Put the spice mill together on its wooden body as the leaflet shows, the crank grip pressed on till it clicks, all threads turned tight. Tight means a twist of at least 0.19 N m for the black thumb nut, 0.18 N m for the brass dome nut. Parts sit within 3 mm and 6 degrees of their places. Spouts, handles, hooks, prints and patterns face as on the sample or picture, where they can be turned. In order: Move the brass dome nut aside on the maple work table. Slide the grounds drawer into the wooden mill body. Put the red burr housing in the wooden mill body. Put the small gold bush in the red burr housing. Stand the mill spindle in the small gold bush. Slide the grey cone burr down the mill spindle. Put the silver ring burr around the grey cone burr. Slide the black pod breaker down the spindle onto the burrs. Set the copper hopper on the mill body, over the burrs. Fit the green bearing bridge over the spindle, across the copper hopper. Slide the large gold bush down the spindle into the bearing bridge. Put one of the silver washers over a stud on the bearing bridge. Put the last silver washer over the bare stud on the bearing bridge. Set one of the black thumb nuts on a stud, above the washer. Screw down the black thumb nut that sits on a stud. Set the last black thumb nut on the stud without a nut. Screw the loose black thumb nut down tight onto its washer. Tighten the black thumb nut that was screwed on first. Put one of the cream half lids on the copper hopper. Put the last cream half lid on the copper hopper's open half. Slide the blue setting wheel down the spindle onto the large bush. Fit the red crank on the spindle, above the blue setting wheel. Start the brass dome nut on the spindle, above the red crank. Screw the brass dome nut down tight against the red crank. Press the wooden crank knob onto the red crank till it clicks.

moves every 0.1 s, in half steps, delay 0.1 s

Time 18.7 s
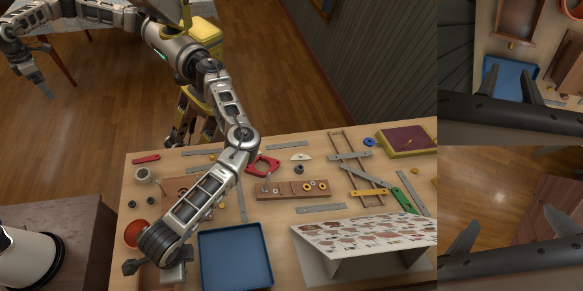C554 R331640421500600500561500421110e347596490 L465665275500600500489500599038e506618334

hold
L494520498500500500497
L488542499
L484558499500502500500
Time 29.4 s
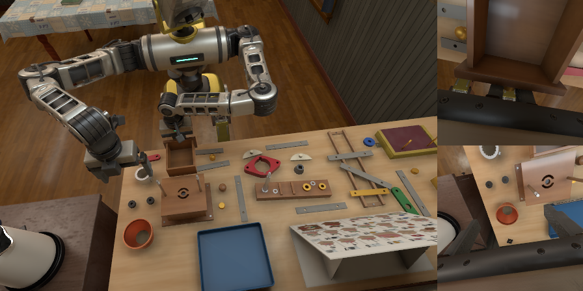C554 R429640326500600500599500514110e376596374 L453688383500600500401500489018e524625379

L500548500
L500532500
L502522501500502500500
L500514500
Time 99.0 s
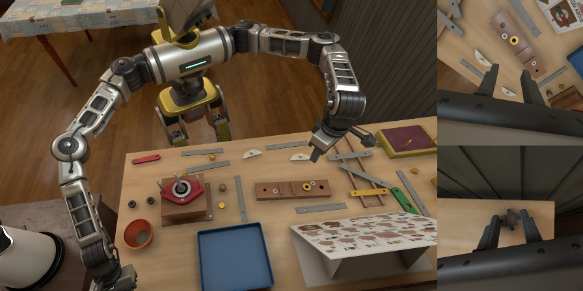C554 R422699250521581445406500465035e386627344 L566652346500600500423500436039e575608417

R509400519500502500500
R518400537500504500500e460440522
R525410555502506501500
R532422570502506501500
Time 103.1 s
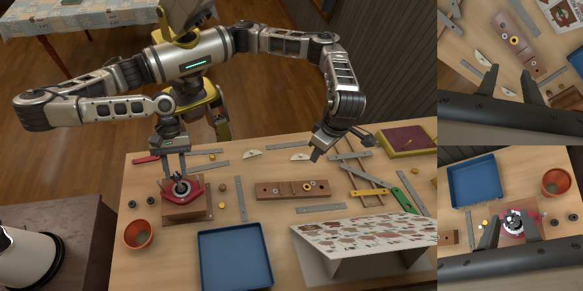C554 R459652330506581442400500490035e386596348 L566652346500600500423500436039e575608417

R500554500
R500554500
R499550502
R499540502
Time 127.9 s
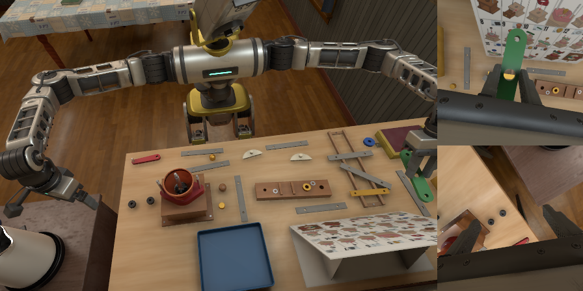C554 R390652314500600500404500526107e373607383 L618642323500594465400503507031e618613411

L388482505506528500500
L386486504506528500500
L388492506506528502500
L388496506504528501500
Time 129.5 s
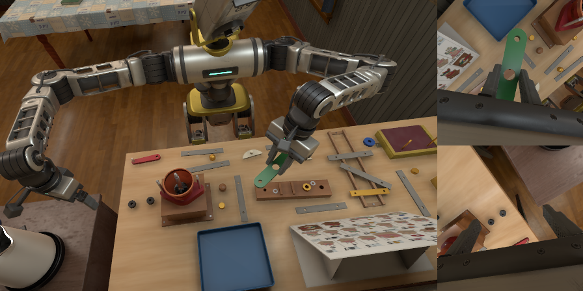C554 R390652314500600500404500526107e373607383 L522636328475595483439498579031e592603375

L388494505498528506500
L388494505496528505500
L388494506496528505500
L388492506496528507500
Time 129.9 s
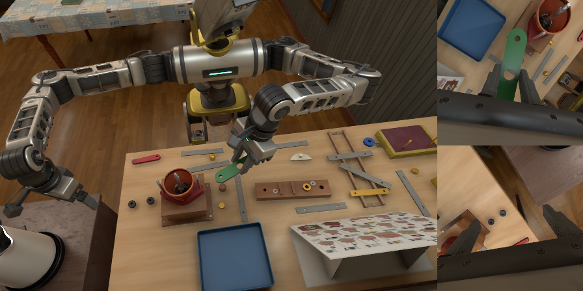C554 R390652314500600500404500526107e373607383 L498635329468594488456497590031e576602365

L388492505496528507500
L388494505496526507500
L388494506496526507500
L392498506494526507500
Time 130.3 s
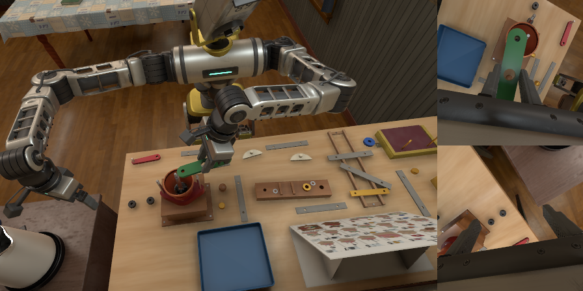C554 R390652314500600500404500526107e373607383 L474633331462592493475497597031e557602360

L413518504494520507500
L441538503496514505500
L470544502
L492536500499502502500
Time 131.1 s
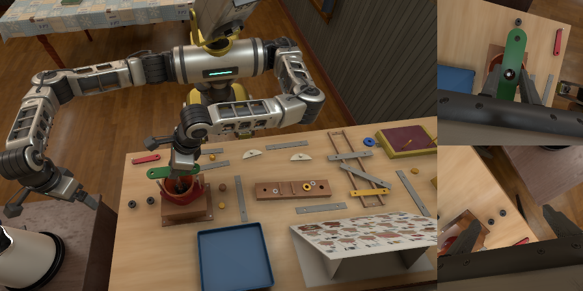C554 R390652314500600500404500526107e373607383 L457644331458590496489500599031e547608358

hold
hold
L500504500
L500508500501500498500
L502514501
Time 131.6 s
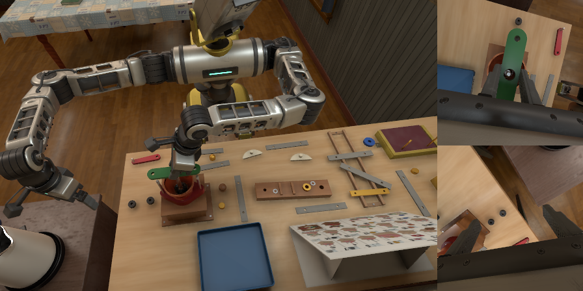C554 R390652314500600500404500526107e373607383 L457644332458591496489500599031e547609358

L502516501
L500522500
L500528500
L500530500
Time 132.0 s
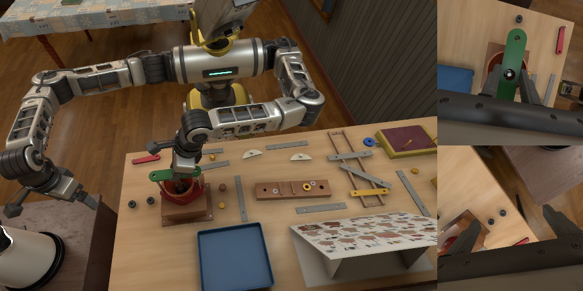C554 R390652314500600500404500526107e373607383 L457648332458591496489500599031e547611358

L500526500
L500522500
L500516500
L500508500
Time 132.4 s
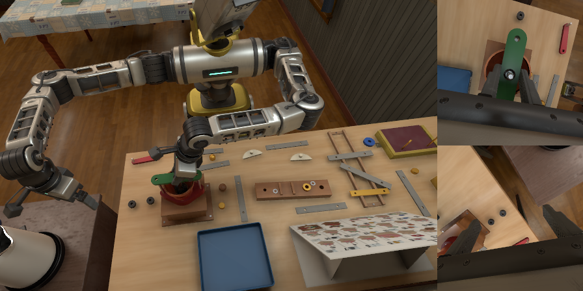C554 R390652314500600500404500526107e373607383 L457654332458591496489500599031e548613357

L500502500
hold
hold
L500504500
L500510500
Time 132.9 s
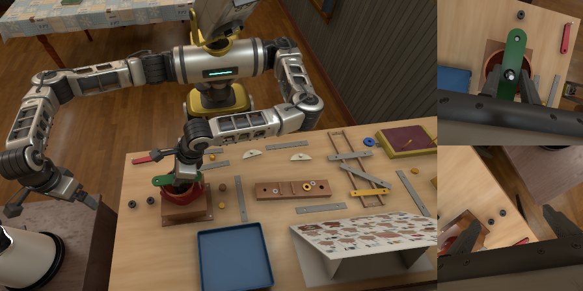C554 R390652314500600500404500526107e373607383 L457655331458591496489500599031e548614357

L500514500
L500514500
L502512501e504496501
Re499496502 L502512501e504498501
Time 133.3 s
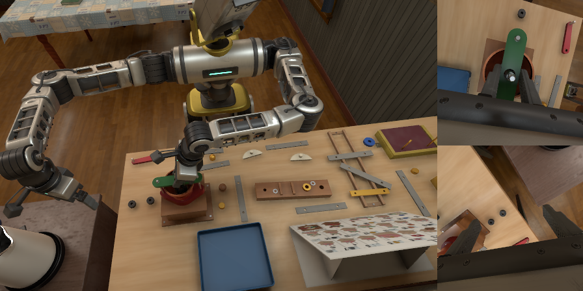C554 R390652314500600500404500526107e373608383 L457658331458591496489500599031e548615357

hold
hold
hold
hold
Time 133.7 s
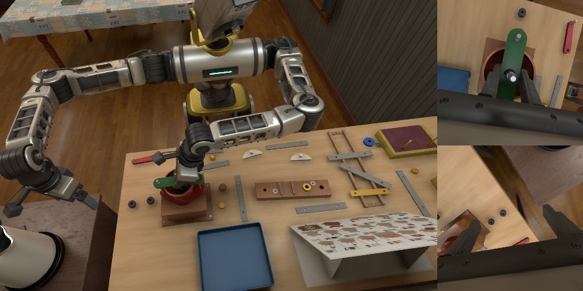C554 R390652314500600500404500526107e373607383 L457659331458591495489500599031e549615357

L500502500501498498513
hold
L498502499500500500500
hold
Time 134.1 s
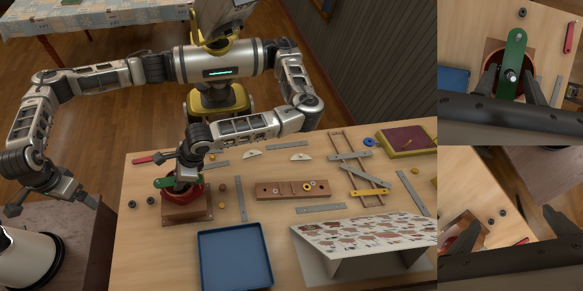C554 R390652314500600500404500526107e373607383 L457659331458591495488500599044e548615357

L500496500
L502474501
L510452501
L543454504
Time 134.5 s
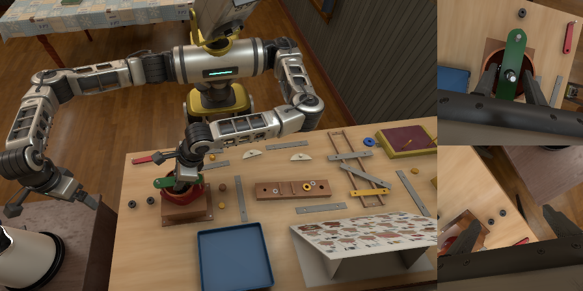C554 R390652314500600500404500526107e373607383 L458655331458591495489500599044e549612357

L577472506
L598496506
L602514507
L603524510
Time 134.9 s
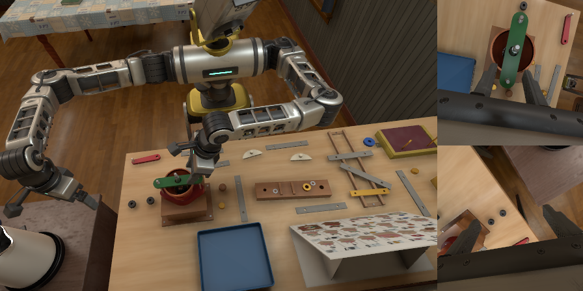C554 R390652314500600500404500526107e373607383 L474651333458591495489500599044e567612360

L603526510
L603526510
L604524508
L604524508
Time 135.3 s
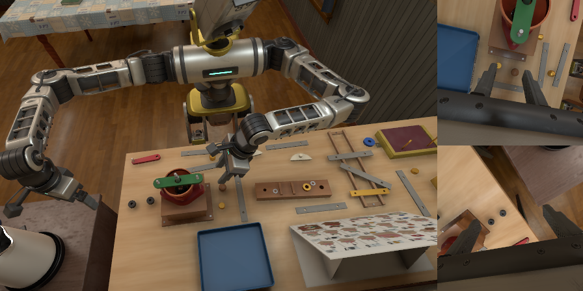C554 R390652314500600500404500526107e373607383 L499657335458591495489500599044e587617368

L603524510
L603524510
L603524510
L604524508e561506568
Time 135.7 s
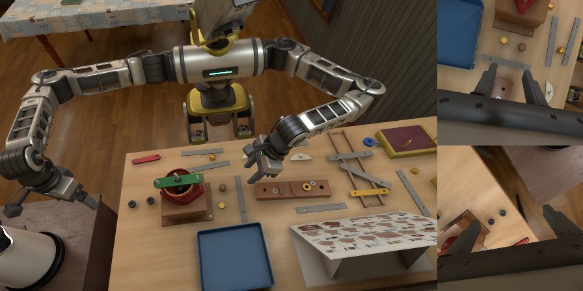C554 R390652314500600500404500526107e373607383 L518661337458591495489500599044e602622382

L604524508
L604522508
L605524510
L604524508
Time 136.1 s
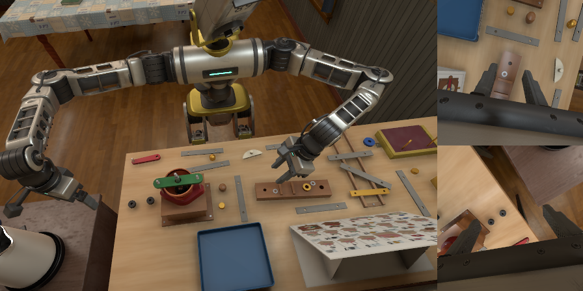C554 R390652314500600500404500526107e373607383 L541666338458591495489500599044e613623397

L602524507
L596532507
L586542506
L553552505
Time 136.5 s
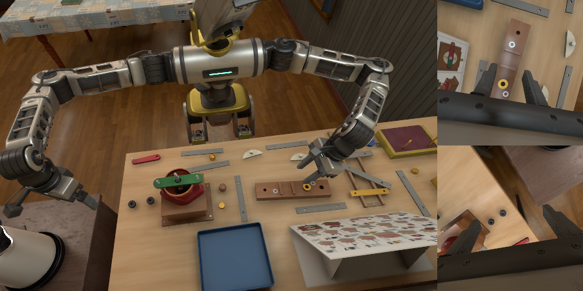C554 R390652314500600500404500526107e373607383 L562673340458591495489500599044e618625408

L522554502
L504544499
L501528498
L500514500
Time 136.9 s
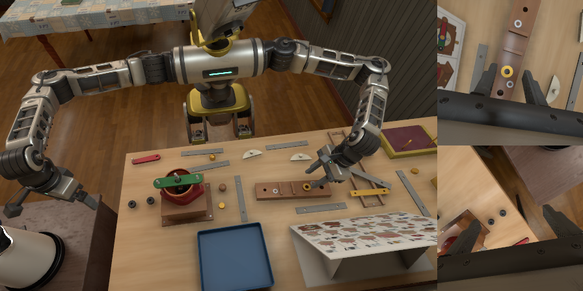C554 R390652314500600500404500526107e373607383 L567683340458591495489500599044e618627409

L500504500
hold
hold
L500522500e500498500
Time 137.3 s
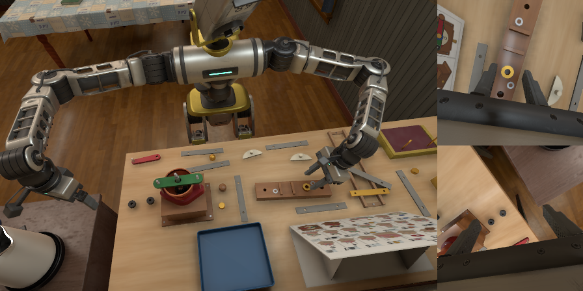C554 R390652314500600500404500526107e373607383 L567684340458591495489500599044e618628409

L498544499
L498552499
L500546500
L500534500
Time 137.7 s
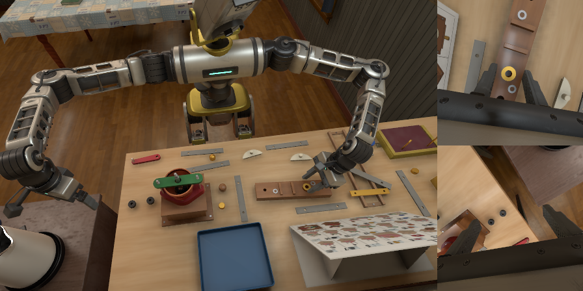C554 R390652314500600500404500526107e373607383 L567693340458591495489500599044e617629408

L500522500
L500510500
L500504500
hold
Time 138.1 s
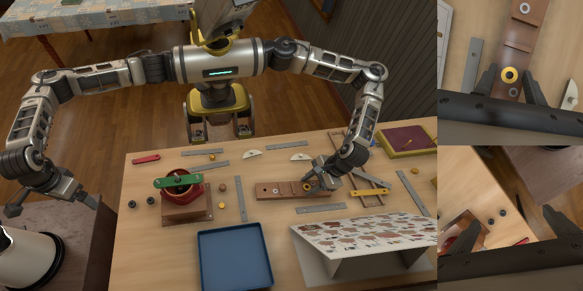C554 R390652314500600500404500526107e373607383 L567696340458591495489500599044e617630408

L500500500500500500460
L500498500500500500460
L500498500500500500464
hold
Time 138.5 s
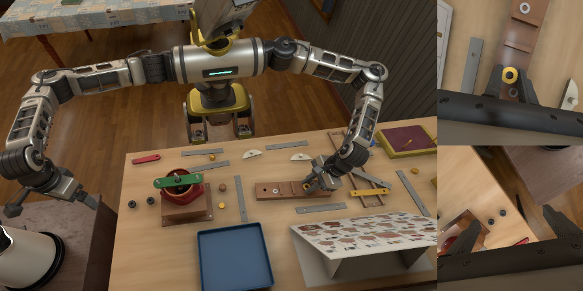C554 R390652314500600500404500526107e373607383 L567696340458591495489500599025e617630408

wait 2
L502484501
L500466500
L498442499
L492428500
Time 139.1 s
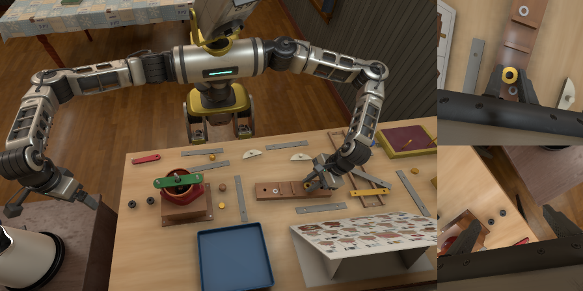C554 R390652314500600500404500526107e373607383 L567689340458591495489500599025e618629409

L468420497
L439424495500502500500
L414436494500504500500
L404448493e477484443
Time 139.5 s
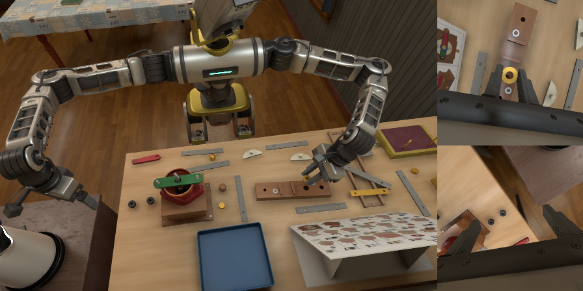C554 R390652314500600500404500526107e373607383 L558675340458591495489500599025e616626403

L400454491500502500500
L400456491500504500500
L400456493
L400456491499502502500
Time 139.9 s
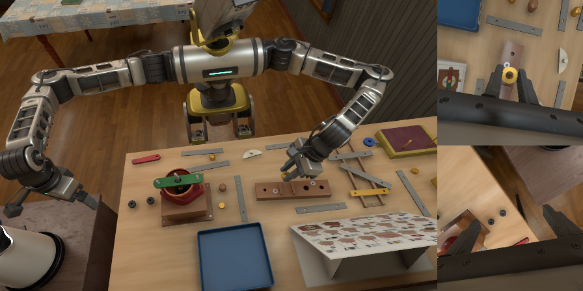C554 R390652314500600500404500526107e373607383 L537665338459591497492500600025e608622389

L400456491499502502500
L400456491e440474434
L400456491500504500500e433466437
L400456491
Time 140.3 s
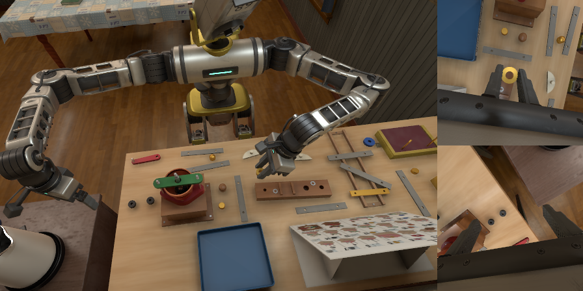C554 R390652314500600500404500526107e373606383 L513655336458591497494500600025e596617375

L400456493
L400454491499502502500
L400454491499504502500
L400456491
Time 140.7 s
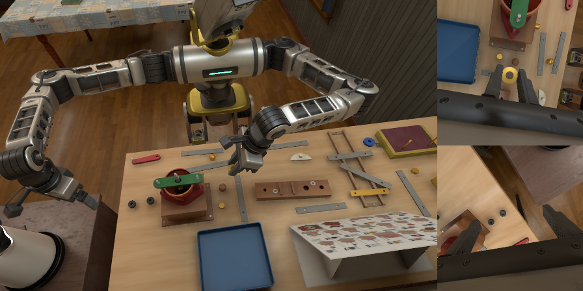C554 R390652314500600500404500526107e373607383 L494647335458591498496500600025e578611365

L400456493500502500500
L400456491500504500500
L400456491
L404460493
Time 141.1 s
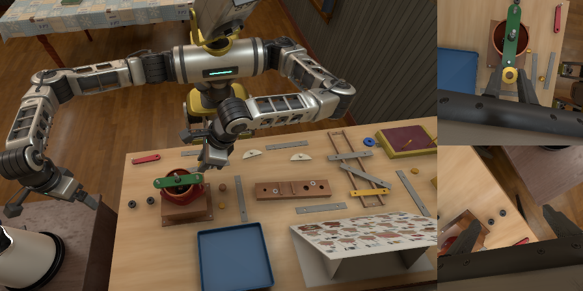C554 R390652314500600500404500526107e373607383 L473637333458591500498499600025e557604359

L421486493498502501500
L441516495
L470534495
L490534497
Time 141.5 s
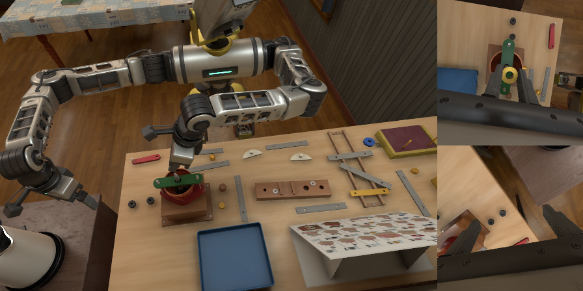C554 R390652314500600500404500526107e373607383 L457636332458591500499500600025e545604359

L502526501
L502518501
hold
hold
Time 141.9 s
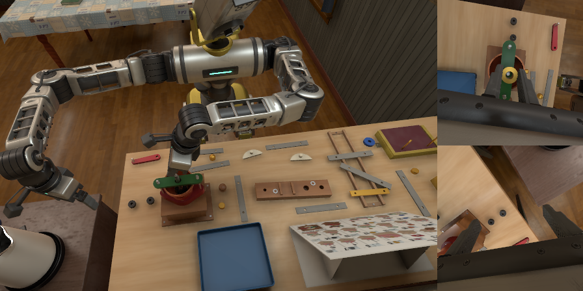C554 R390652314500600500404500526107e373607383 L457641332458591499499500600025e546606358

hold
L502504501
L502508501
L502512501
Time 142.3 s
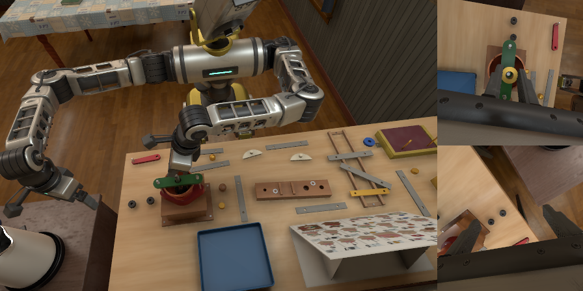C554 R390652314500600500404500526107e373607383 L457642332458591499499500600025e546606358

L500514500
L500520500
L500522500
L500522500
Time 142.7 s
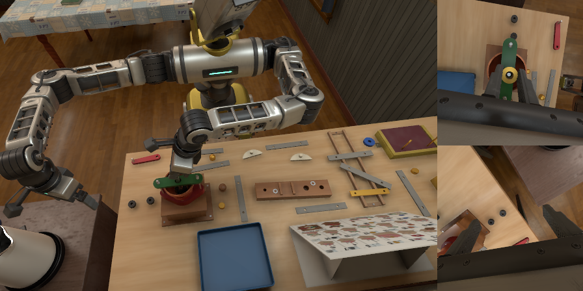C554 R390652314500600500404500526107e373607383 L457646332458591500499500600025e547608358

L500522500
L500520500
L500516500
hold
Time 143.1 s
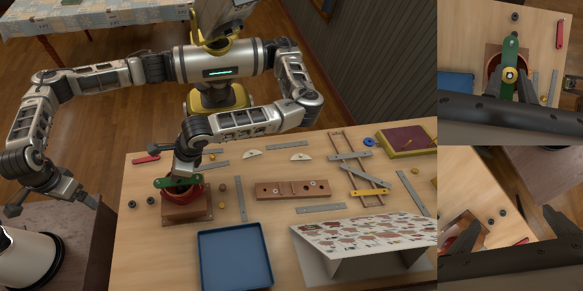C554 R390652314500600500404500526107e373607383 L457650332458591499499500600025e547611358

L500502500
hold
hold
L500514500
L500528500
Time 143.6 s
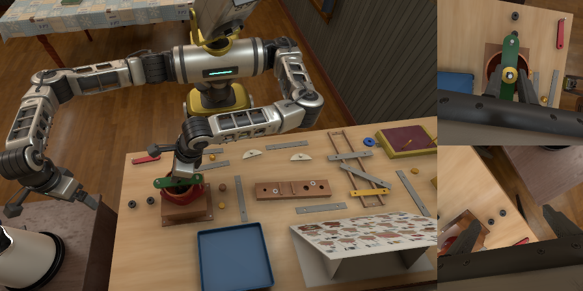C554 R390652314500600500404500526107e373607383 L457652332458591499499500600025e547611357

L500530500
L500520500
L502512501
hold
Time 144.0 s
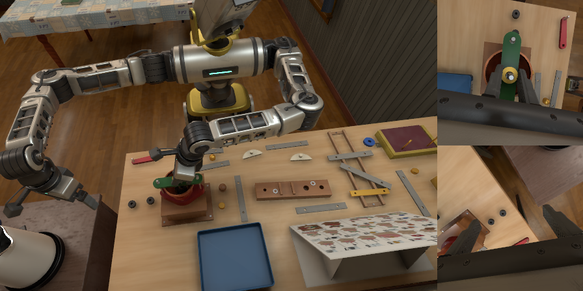C554 R390652314500600500404500526107e373607383 L457655332457590499499501600025e548613357

L500512500502500499500
hold
hold
L500516500
L502520501
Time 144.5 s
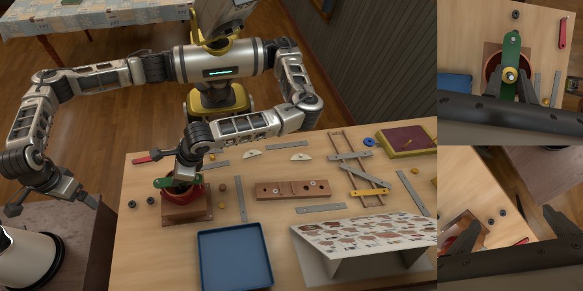C554 R390652314500600500404500526107e373607383 L457655332457590500499500600025e548613357

L502524501
L502528501
L500530500
L500534500
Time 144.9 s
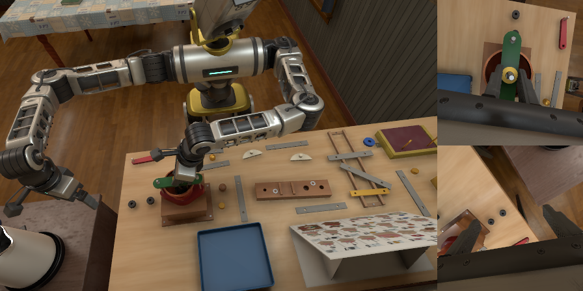C554 R390652314500600500404500526107e373607383 L457656332456590499499500600025e548614357

hold
hold
L502514501
L502504501501500496515
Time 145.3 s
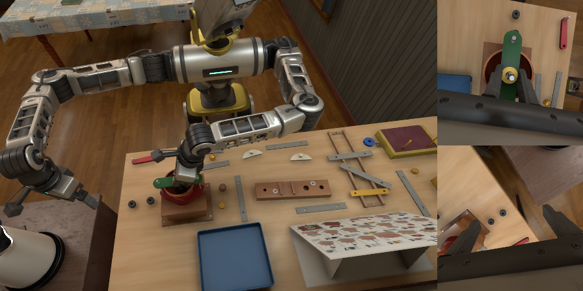C554 R390652314500600500404500526107e373607383 L457656332456590499499500600025e548614357

L502500501
L500500500
L498498501501502498500
L499494502
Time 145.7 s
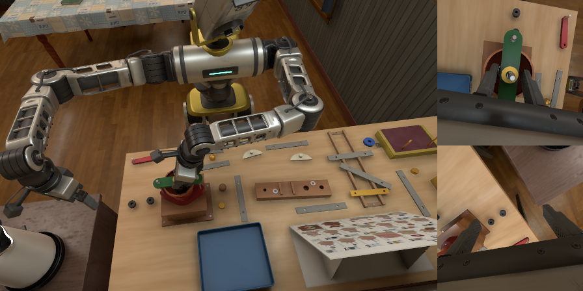C554 R390652314500600500404500526107e373607383 L457656332458591500500500600040e548614357

L504472501
L513452500
L547458503499498496500
L585478510501498490500
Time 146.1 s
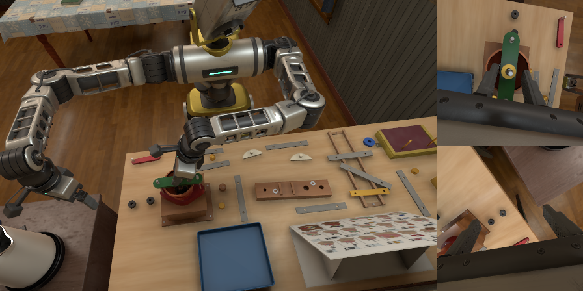C554 R390652314500600500404500526107e373607383 L461649332459591500499500600040e551610358

L607502513501498488500
L611520512501498488493e591496518
L611530512501498488500
L611530514501498488500
